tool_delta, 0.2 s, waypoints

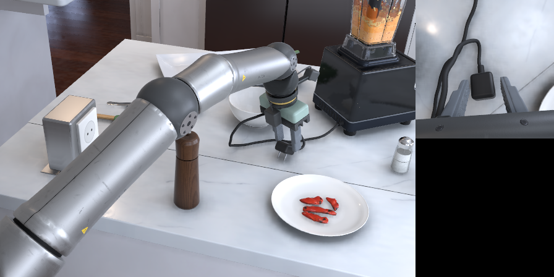R 209 660 1053, 22 97 15, 62 -2 -79, 45. Camera 1618, 2 53 85, 100 -3 0

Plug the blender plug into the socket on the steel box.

R500500500500500500500
